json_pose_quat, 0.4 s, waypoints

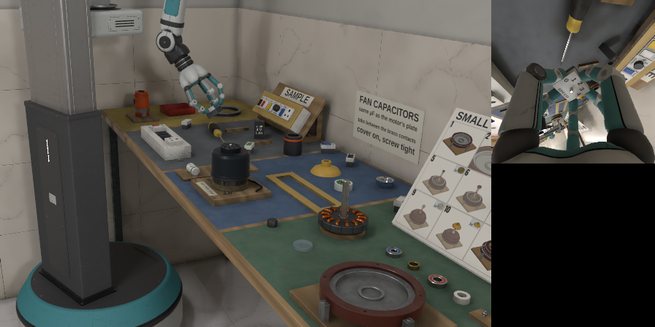R 255 -343 125, 29 -50 -82, 26 -78 57, 46, tips 0 -32 147, 28 -9 146, 17 24 147, -18 25 146, -28 -9 146. Base. Camera -968 -1680 544, 68 66 -32, 70 -72 2
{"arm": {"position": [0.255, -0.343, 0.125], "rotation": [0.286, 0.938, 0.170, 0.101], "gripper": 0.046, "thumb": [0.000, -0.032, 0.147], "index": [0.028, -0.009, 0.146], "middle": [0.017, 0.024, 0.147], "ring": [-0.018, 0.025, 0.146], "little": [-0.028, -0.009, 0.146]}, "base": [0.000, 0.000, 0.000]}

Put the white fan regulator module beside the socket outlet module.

{"arm": {"position": [0.156, -0.334, 0.125], "rotation": [0.178, 0.982, -0.016, 0.052], "gripper": 0.031, "thumb": [0.000, -0.022, 0.143], "index": [0.016, -0.006, 0.142], "middle": [0.012, 0.013, 0.142], "ring": [-0.013, 0.014, 0.142], "little": [-0.016, -0.006, 0.141]}}
